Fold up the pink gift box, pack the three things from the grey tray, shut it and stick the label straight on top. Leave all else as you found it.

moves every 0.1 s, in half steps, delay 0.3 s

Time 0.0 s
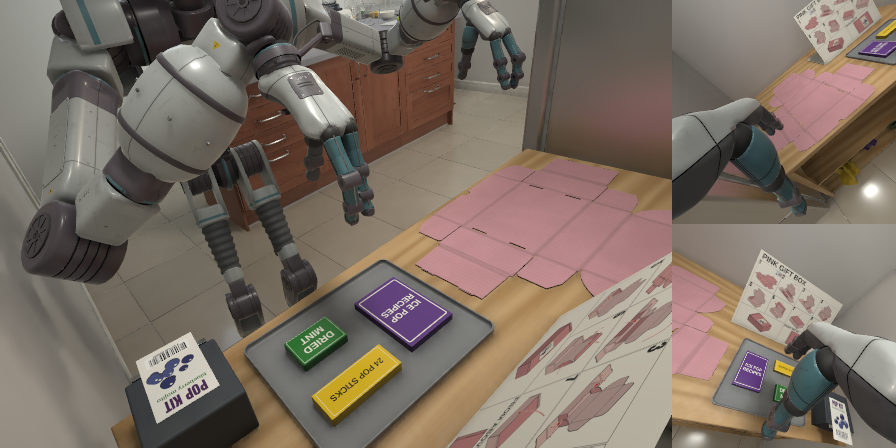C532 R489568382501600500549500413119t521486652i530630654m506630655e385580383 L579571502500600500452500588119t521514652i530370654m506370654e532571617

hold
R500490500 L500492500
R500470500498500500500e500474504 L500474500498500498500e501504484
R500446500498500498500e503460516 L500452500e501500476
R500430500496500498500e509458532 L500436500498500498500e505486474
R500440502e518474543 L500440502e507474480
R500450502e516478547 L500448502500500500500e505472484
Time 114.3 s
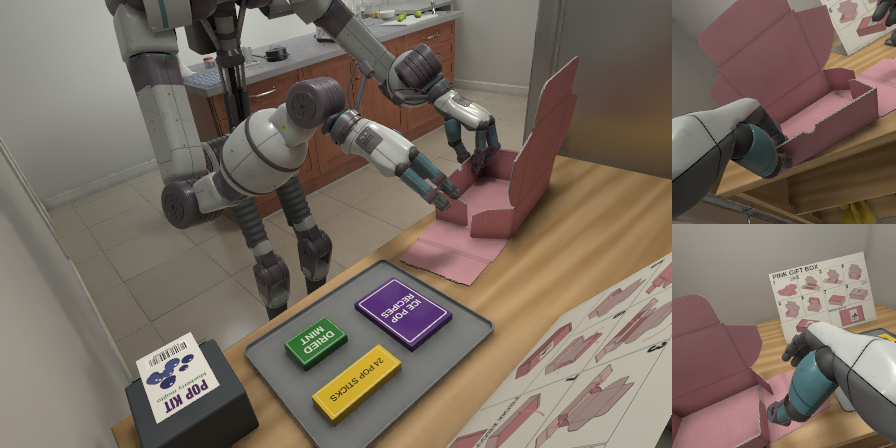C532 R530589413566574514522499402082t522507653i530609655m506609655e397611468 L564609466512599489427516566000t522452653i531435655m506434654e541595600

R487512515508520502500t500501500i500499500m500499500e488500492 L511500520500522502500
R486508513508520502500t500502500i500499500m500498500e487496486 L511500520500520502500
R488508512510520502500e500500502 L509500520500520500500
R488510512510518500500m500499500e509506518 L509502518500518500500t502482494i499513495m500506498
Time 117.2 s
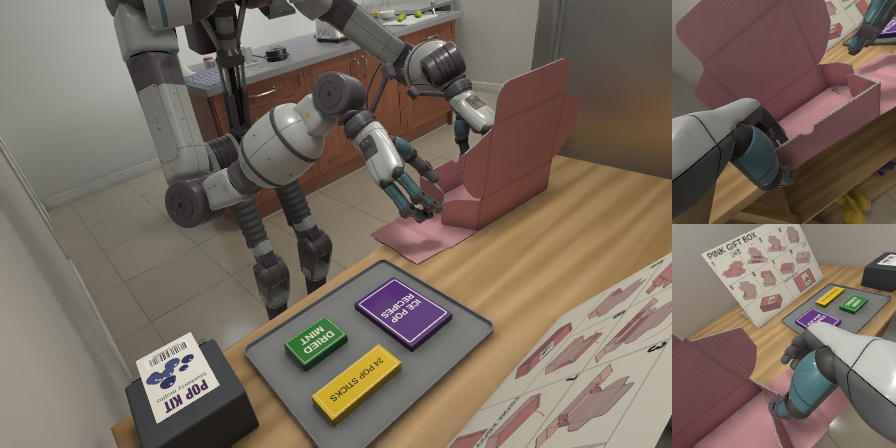C532 R531598422571570502479525406066t522515653i530601655m506602654e400611468 L569613470506599490448512585041t521473653i530411655m506411654e550583612

R518534503502502500500t500498500i500501500e504500500 L506506492504500504500t501505500i500495500m500495500
R510522504i500502500 Lm500496500
R504506502
hold
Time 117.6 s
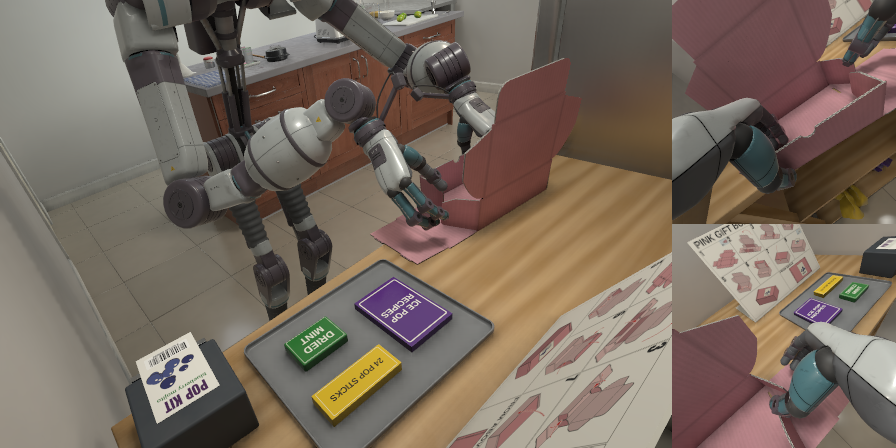C532 R535603423572569502475529408061t522518653i530599655m506600655e401610464 L569615469504600493448508585049t521476653i530407655m506407654e551584609

R500500500
L500502500
L498506502500496500500
L496510504500490500500
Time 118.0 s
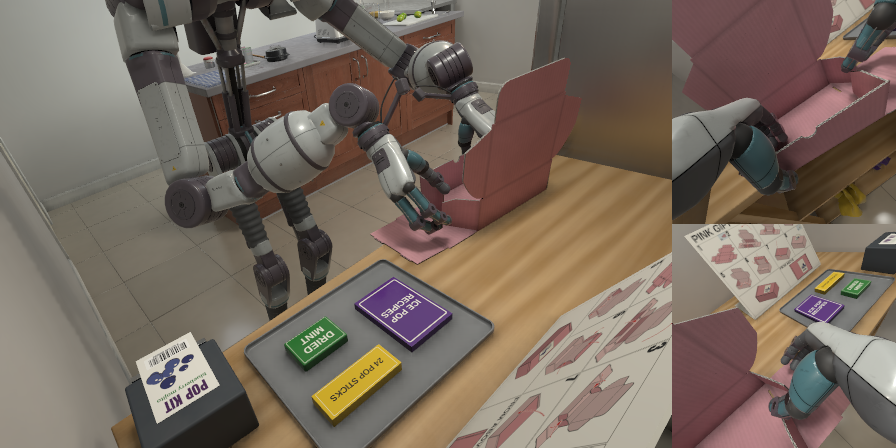C532 R535605423572570502475529408064t521516653i530600655m506600655e401610465 L570615468503600494448507585056t522480653i530404655m506404654e552584608

L494514504500490500500
L496518502
L500516500
L500514500
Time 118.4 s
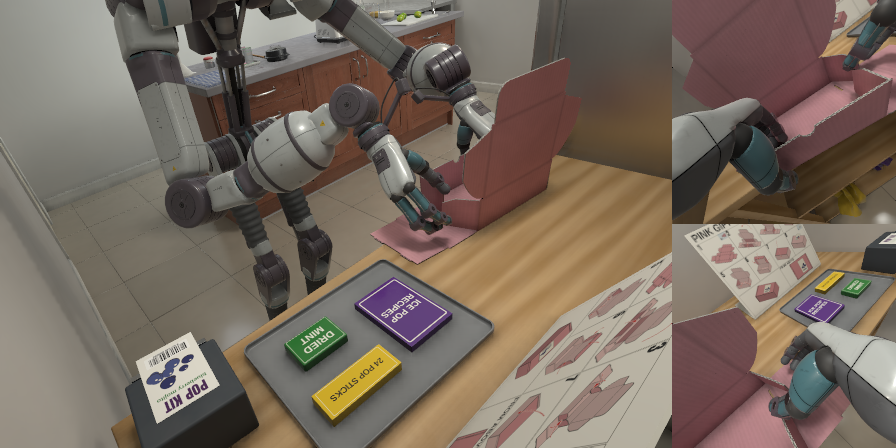C532 R536605423572570502475529408064t521516653i530600655m506600655e401610465 L569616469504600494445507583056t522480653i530404655m506404654e551585608

hold
hold
hold
R522504503500494500500 Lm501499501
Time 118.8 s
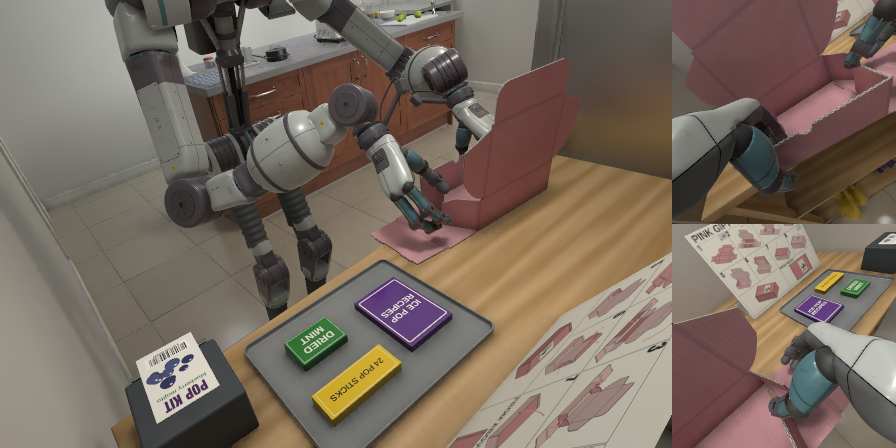C532 R535605423572569502475529408064t521516653i530600655m506600655e401610465 L569617469504600493444509582056t522480653i530404654m506404654e549586608

R541506515500490500500e522492493
R542506541500496500500e521488483
R528500561500506500500e520492491
R522502563500510500500e522494493
R528498551500510500500e530490491 Li500499501
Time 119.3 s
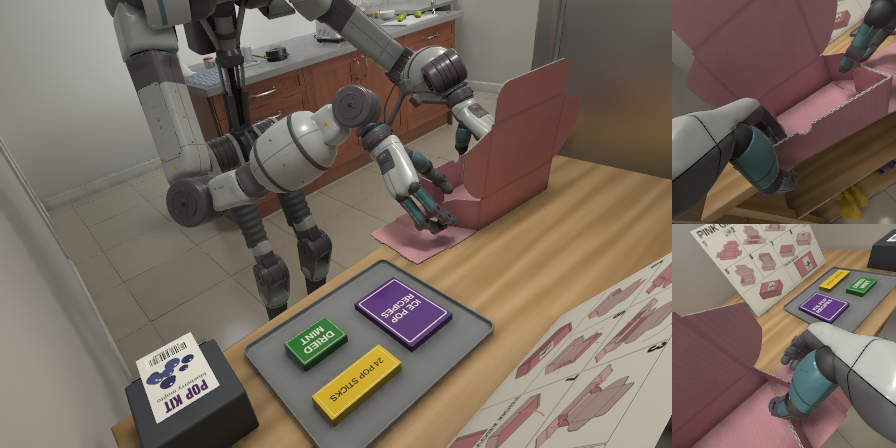C532 R539606425572570505478529407064t521516653i530600655m506600655e403609465 L569617469505600492444509582056t522480653i530404654m506404654e549586609

R535500537500510500500e540490497
R541500529500508500500i500499500e548494512
R547502522500508500500e553496520 Lm500499501
R552498512500506500500i500498500e555492516 Lm499498501
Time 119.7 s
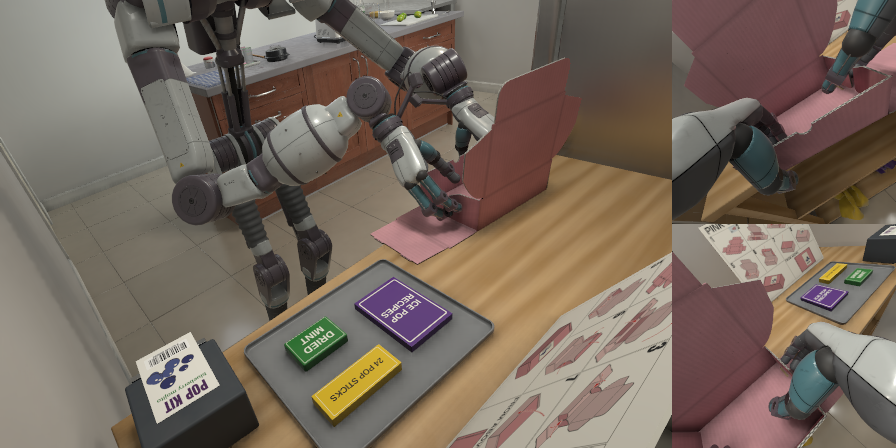C532 R544606436572569501473529408065t521516653i530601655m506600655e408608463 L569617469505600492444509582056t522480653i530404654m506404654e549586609

R560500496e556486506
R561500480e552480498
R541500480e534486495
R514500491
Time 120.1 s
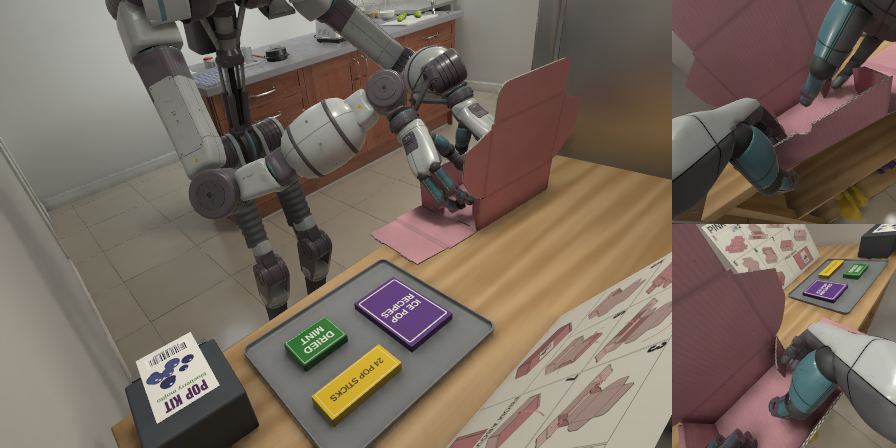C532 R553606441572569496468529410065t521516653i530601655m506600655e418606465 L569617469505600492444509582056t522480653i530404655m506404655e549586609

R476504501
R452500504500498500500
R438500506i501501500
R440500504500496500500e440512492 Li500501500m500500501
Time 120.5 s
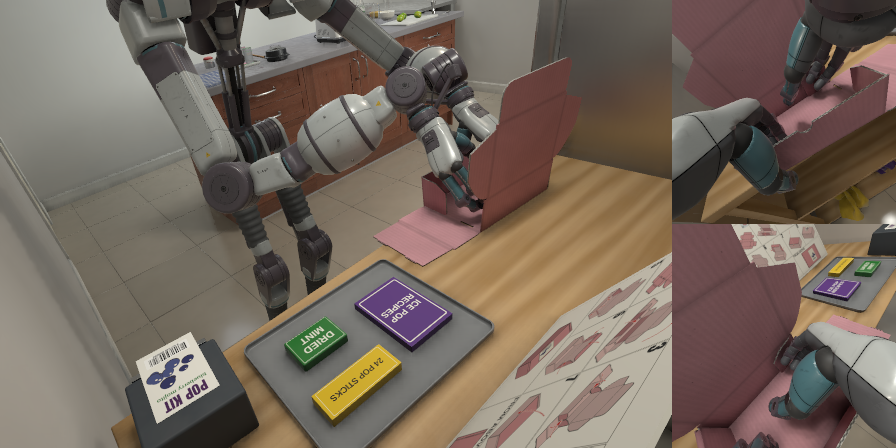C532 R561606438572570497468529410064t521516653i530599654m506600655e424604465 L569617469505600492444509582057t522480653i530403655m506403655e549586609

R450502490500494500500i500501500e443506482
R461500473500492500500e451498474 Li501501499
R467504465502492502500e455498478
R467496465500492500500t500499500i500502500m500501500e462504489
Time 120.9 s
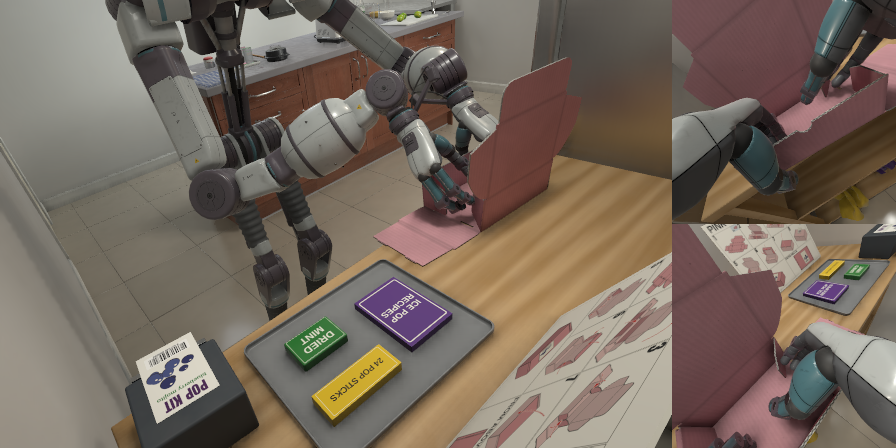C532 R550606440572569497469529410064t521516653i530600654m506600655e415607465 L569617469505600492444509582057t522480653i530403655m506403655e549586609

R459466471500494500500e468502491 Lm500500501
R447440484m500502500e473498485 Lm500500501
R441442486t500497500i500503500m500504500e465494481 Li499500500
R436476488t500498500i500501500m500502500e450500488 Lm500501501
